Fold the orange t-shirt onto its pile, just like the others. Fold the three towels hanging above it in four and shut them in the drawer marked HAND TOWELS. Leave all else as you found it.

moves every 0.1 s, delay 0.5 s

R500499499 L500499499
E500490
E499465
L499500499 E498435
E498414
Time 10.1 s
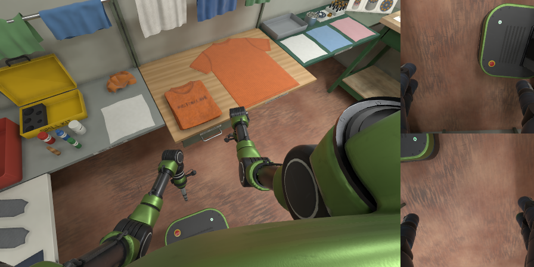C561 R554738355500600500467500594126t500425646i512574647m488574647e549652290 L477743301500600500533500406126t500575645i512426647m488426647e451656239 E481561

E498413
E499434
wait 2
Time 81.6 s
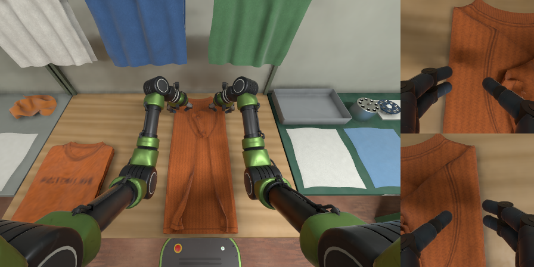C555 R527669398503593537600497500039t500471646i512528646m488528647e552642294 L476669399497593537600503501039t500529645i512472646m488473647e452642294 E500555

R498504522496500499500 L501504522496500501500
R498503517496500500500 L501503518497500500500
R499502511 L500502511498500500500
R500501506499500500500 L500501506499500500500
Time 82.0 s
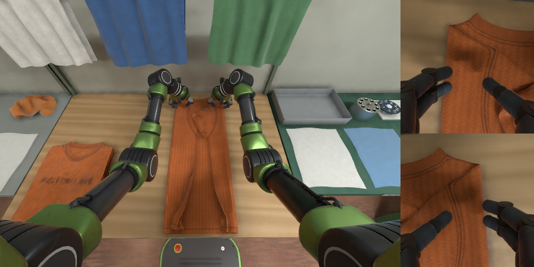C556 R526672409504595532600496500039t500471646i512528646m488528647e551633304 L477672409496595532600504500039t500529645i512472646m488473647e453633304 E500555

R500499502
L500498500
hold
R500499499
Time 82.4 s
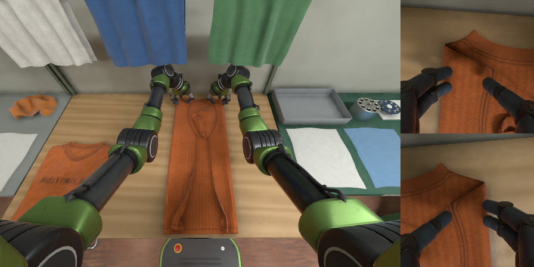C556 R525674416505596527600495501039t500471646i512528646m488528647e549621314 L477674417495596527600505500039t500529645i512472646m488473647e454620315 E500555

hold
hold
hold
hold
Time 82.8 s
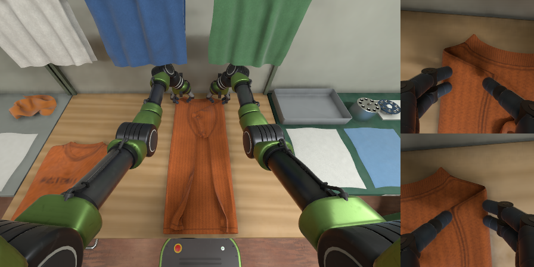C556 R525674418505596526600495501039t500471646i512528646m488528647e549617317 L477674419495596526600505500039t500529645i512472646m488473647e454616317 E500555

hold
R499499498 L499499498
hold
hold
L500499498
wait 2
R500501497 L500501498
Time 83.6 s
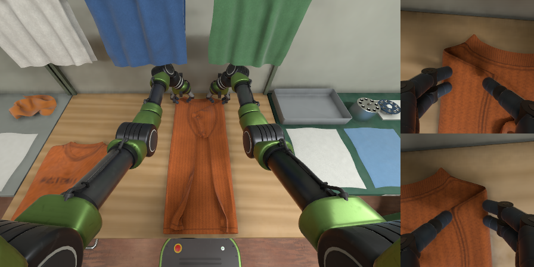C556 R525674418505596526600495501039t500471646i512528646m488528647e549617317 L477674419495596526600505500039t500529645i512472646m488473647e454616317 E500555

R501504496 L499505497499500500500
R501508495499500500500 L499509497
R501510494 L498510497
R501509495 L499509498
R501507496 L499507498500499500500
R500504498 L499504499
R500504499 L499504499
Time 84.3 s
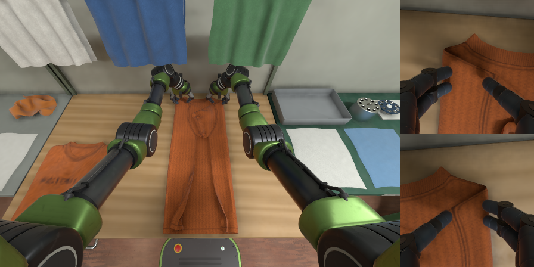C556 R525675418505596526600495501039t500471646i512528646m488528647e549618316 L477675418495596526600505500039t500529645i512472646m488473647e454616317 E500555

R500503500
hold
R500503499 Lm500499501
Lm500498501
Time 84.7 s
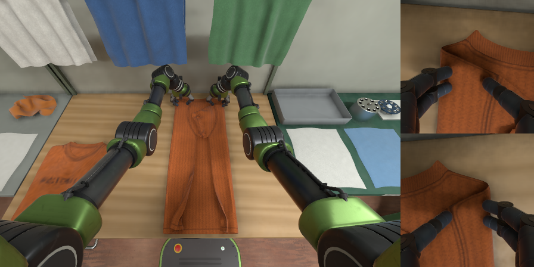C556 R526678417505597525600495501039t500471646i512528646m488528646e549618316 L477679418495597525600505500039t500529645i512472646m488473646e454615318 E500555

hold
Rt500499499
Rm500500501
Lm500498501
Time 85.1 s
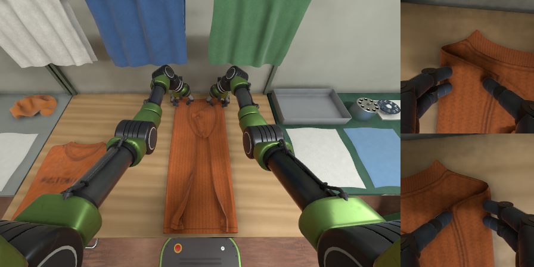C555 R525679417505597526600495501039t500471646i512528646m488528646e549617317 L477679419495597525600505501039t500529645i512472646m488473646e454614319 E500555

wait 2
Rt500505499i500496499m500497500 L500502498t500498500i500502500m500501500
R499503499t500511497i500491498m500492498 L501503498t500492498i500506499m500505499
R498503499t500519494i500485496m500485496 L502503498t500485495i500511497m500511497
R497502499t500521492i500483495m500482495 Lt500478492i500517495m500518495
R497501498t500517494i500485496m500484496 L503502498t500480492i500516495m500518495
R497501498t500509498i500491498m500490498 L503501498t500487496m500513497
R497501498t500502502i500496501m500495501 L503501499t500494499i500507499m500508499
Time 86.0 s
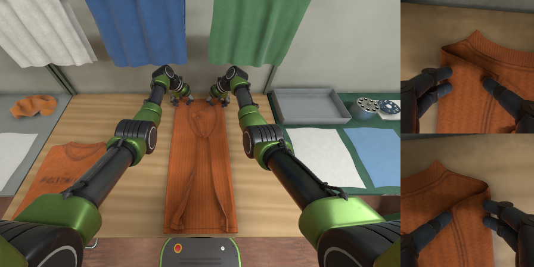C555 R525679418505597526600494501040t500471645i512528646m488527646e549617317 L477679419495597525600505501039t500529645i512472646m488473646e454614319 E500555

R497501498t500498504i500500502m500498502 L503501499t500499502i500503501m500504501
R497502499m500499502
R497503499t500497502i500501501 L503502498t500500502m500503501
R497503499t500497502i500501501m500500501 L503503498t500499501
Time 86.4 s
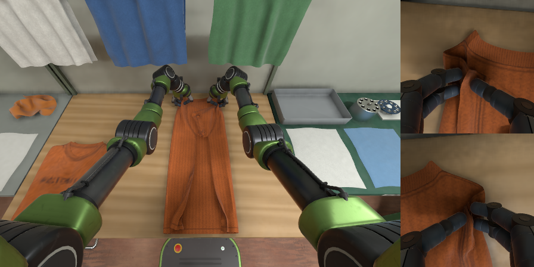C556 R525680417505597525600494501001t500493638i512510642m488512642e549617317 L477680419495597525600505501005t500509639i512488642m488487642e455615318 E500555

R497504499t500496502i500502501m500501502 L503504499i500502500
R497504498t500500501i500499500m500499501 L503504498t500495499i500505499m500506499
R496504498t500504499i500497499m500496500 L503504498
R496504498t500510496i500492498m500492498 L504504498t500489495i500510496m500511496
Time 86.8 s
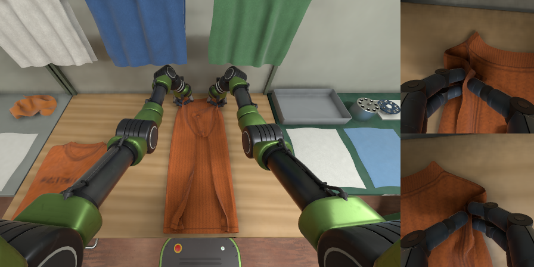C555 R524680418505597526600495501001t500492641i512509644m488511643e548617318 L478680419495597525600505501003t500509641i512489644m488488643e455614319 E500555

R496504498t500512494i500491496m500490497 Li500510496m500512496
R497504498t500515492i500488495m500487495 L504504498t500485492i500513494m500515494
R497504498i500488495 Li500514494m500515495
R496503498t500515492i500488495m500487495 L504503497t500485492
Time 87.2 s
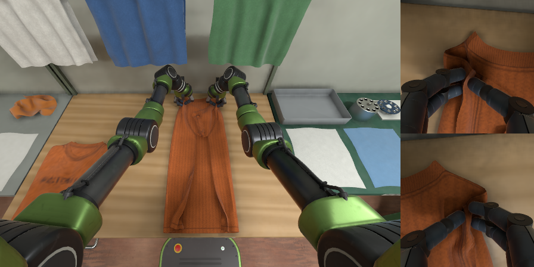C555 R523680418505597526600495501005t500489643i512510644m488511644e548616318 L479679420494597525600505501002t500509642i512490644m488488644e455613320 E500555

R496503498m500486495 L504503497
Ri500488495 L504504498i500514494m500515494
R498504498 L502504498t500484492
Rt500515492
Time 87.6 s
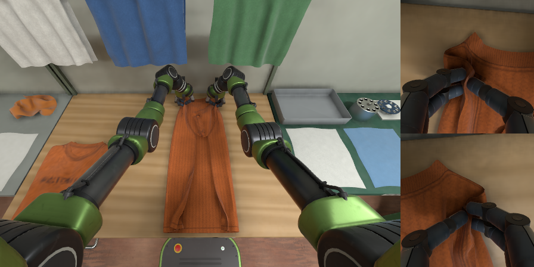C555 R522680418505597526600494501000t500493642i512507644m488509643e547616318 L480679420494597525600506501000t500508642i512490644m488490644e456613320 E500555

R499503498
hold
L501503497
hold
